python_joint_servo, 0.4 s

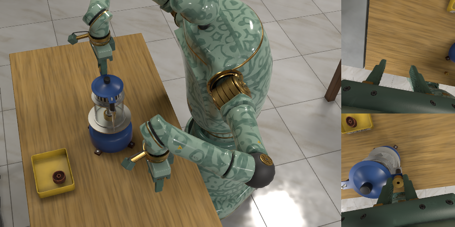R joints 141 13 -100 90 -91 107 -146, 489 -14 294, -1 0 -100, 10 -100 0, 23. L joints 155 82 -113 110 161 -143 87, 427 442 270, 0 -1 -100, 2 -100 1, 55. Torso joints 170. Base. Camera 636 1118 1361, -22 -62 -75, -96 28 5
right.servo_j([2.457, 0.228, -1.748, 1.579, -1.594, 1.876, -2.546])
right.gripper.move(0.023)
left.servo_j([2.702, 1.436, -1.973, 1.913, 2.814, -2.499, 1.512])
left.gripper.move(0.055)
torso.move(0.170)
base.move(0.000, 0.000, 0.000)

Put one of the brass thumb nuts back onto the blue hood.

right.servo_j([2.455, 0.230, -1.756, 1.585, -1.584, 1.858, -1.683])
right.gripper.move(0.001)
left.servo_j([2.696, 1.437, -1.973, 1.912, 2.806, -2.492, 1.504])
torso.move(0.171)
